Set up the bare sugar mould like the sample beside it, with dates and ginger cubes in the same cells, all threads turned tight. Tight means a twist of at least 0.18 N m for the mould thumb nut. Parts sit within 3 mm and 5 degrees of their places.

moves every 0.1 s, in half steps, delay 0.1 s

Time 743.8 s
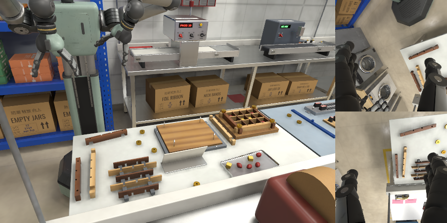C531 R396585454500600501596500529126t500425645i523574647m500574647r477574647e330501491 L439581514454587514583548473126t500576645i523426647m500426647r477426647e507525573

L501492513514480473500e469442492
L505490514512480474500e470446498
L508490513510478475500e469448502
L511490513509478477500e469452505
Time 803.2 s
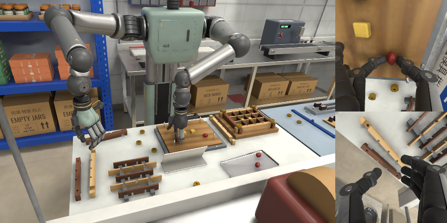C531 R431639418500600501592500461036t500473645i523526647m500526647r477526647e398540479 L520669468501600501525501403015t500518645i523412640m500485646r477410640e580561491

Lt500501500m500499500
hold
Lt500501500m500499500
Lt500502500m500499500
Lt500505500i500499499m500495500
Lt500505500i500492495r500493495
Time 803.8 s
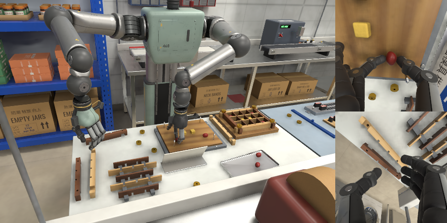C531 R431639418500600501592500461036t500473645i523526647m500526647r477526647e398540479 L520669468501600501525501403019t500520645i523412640m500482647r477411640e580561491

Lt500503500i500489492r500491493
Li500489492r500493495
L500488503i500493494
L500468503i500495496r500496497
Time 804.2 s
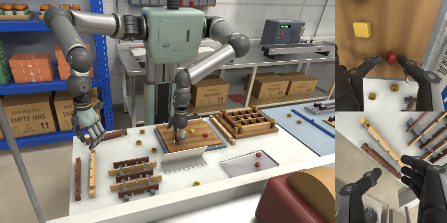C531 R431639418500600501592500461036t500473645i523526647m500526647r477526647e398540479 L520669468501600501525501403028t500524645i523403633m500478647r477406636e580561491

L508452499t500502500m500498500r500496496
L524446495500498500500r500496496
L544452487502492501500r500496497
L568462478502484501500r500494495
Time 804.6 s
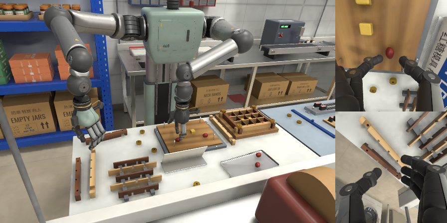C531 R431639418500600501592500461036t500473645i523526647m500526647r477526647e398540479 L523661467501600501526501403030t500525645i523398629m500477647r477404634e583555492

L588474470500476500500
L601484462500466500500e562486520
L607492462500460500500r500498498
L609496463500460500500
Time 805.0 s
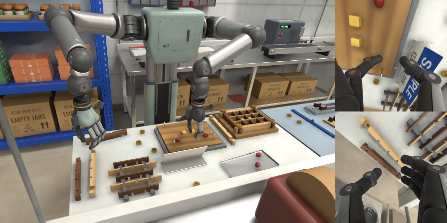C531 R431639418500600501592500461036t500473645i523526647m500526647r477526647e398540479 L541655460500600502543501410032t500525645i523398629m500476647r477398630e597551496

L610500461500460500500
L610500461500460500500r500498498
L609500463500460500500
L610498461500460500500r500497497
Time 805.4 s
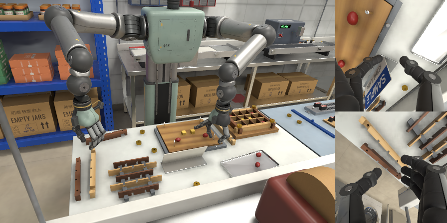C531 R431639418500600501592500461036t500473645i523526647m500526647r477526647e398540479 L564654451499600502569502428032t500525645i523398629m500476647r477400631e609552501

L610498461498460499500
L611500462498460499500
L606506463500464500500
L599510466500470500500
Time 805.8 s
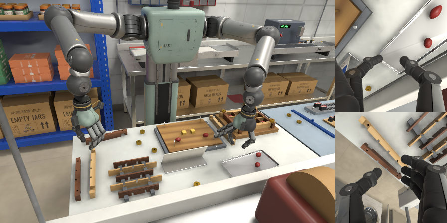C531 R431639418500600501592500461036t500473645i523526647m500526647r477526647e398540479 L588654441498600501588502452032t500525645i523398629m500476647r477400631e615554505

L582516473498480499500
L565524478497490498500
L541530488
L521528495
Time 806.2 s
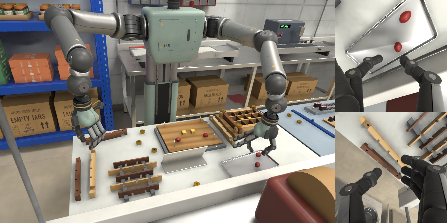C531 R431639418500600501592500461036t500473645i523526647m500526647r477526647e398540479 L606658434498600501594502467032t500525645i523398629m500476647r477400631e613559503

L506520502
L502508504
hold
hold
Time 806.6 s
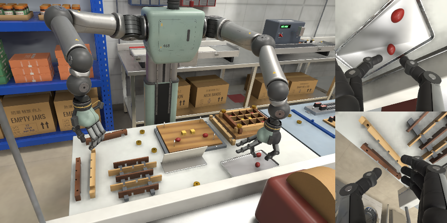C531 R431639418500600501592500461036t500473645i523526647m500526647r477526647e398540479 L608663433498600501594502467032t500525645i523398629m500476647r477400631e611562502

L499514504
L498530503
L496540505502502501500
L498538503
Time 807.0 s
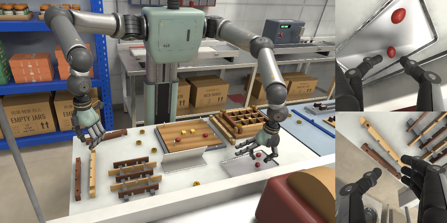C531 R431639418500600501592500461036t500473645i523526647m500526647r477526647e398540479 L608668433498600501594502467032t500525645i523398629m500476647r477400631e610565502

L499534504
L501522506
L501512506
L502502504
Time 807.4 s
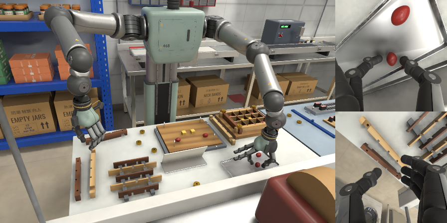C531 R431639418500600501592500461036t500473645i523526647m500526647r477526647e398540479 L608674433498600502594503466032t500525645i523398629m500476647r477400631e606570500

hold
Lt500498500m500502500r500498498
Lt500495500m500506500
Lt500491500m500509500
Lt500495500m500506500
Lt500495500m500506500r500497497
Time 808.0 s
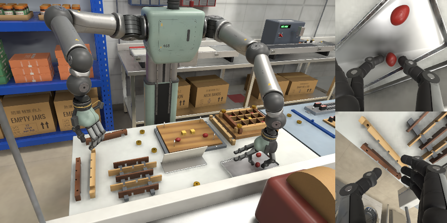C531 R431639418500600501592500461036t500473645i523526647m500526647r477526647e398540479 L608675433498600502594503466023t500522645i523398629m500481647r477400632e605571500

Lt500499500m500502499
Lt500496498i500502501m500507497r500499499
Li500504504m500507497r500501501
Lt500495499i500506505m500507498r500503502
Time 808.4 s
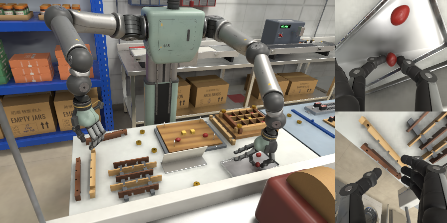C531 R431639418500600501592500461036t500473645i523526647m500526647r477526647e398540479 L608675433498600502594503466017t500519645i523398630m500484647r477401633e605570500

Li500506505r500503502
Li500506505r500503502
Li500506504r500505504
Li500504502r500506504
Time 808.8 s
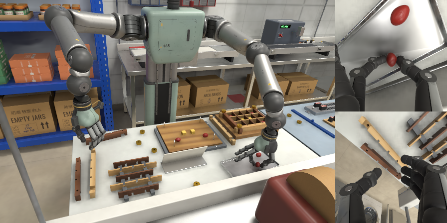C531 R431639418500600501592500461036t500473645i523526647m500526647r477526647e398540479 L608675433498600502594503466016t500518645i523405635m500485647r477405635e605570500

L499494504t500496498i500501501r500504503
L499478504i500504502r500501500
L498458506r500501500e512466504
L489442512i500502501
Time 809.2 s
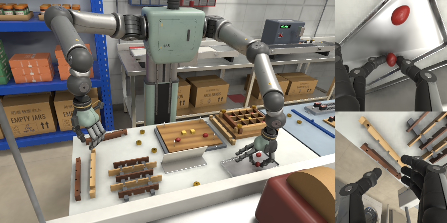C531 R431639418500600501592500461036t500473645i523526647m500526647r477526647e398540479 L608673433498600502594503466016t500518645i523408638m500484647r477410639e606569501

L473438520500502500500i500502501r500503502
L449446532500510500500
L430460545500516500500
L417474553502524501500
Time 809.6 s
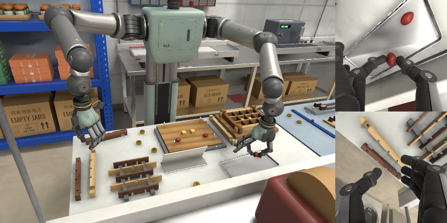C531 R431639418500600501592500461036t500473645i523526647m500526647r477526647e398540479 L602661437499600501593502463016t500518645i523413640m500484647r477412640e614558504

L413484555502528501500
L413492555500530500500
L413496555500530500500e494492495
L413500555502530501500e484490488
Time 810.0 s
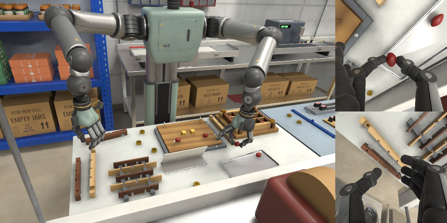C531 R431639418500600501592500461036t500473645i523526647m500526647r477526647e398540479 L583657448499600501584501445016t500518645i523413641m500484647r477413641e618554507

L414500554502530501500
L411498554500530503500
L412498557499530502500
L412498557500530500500
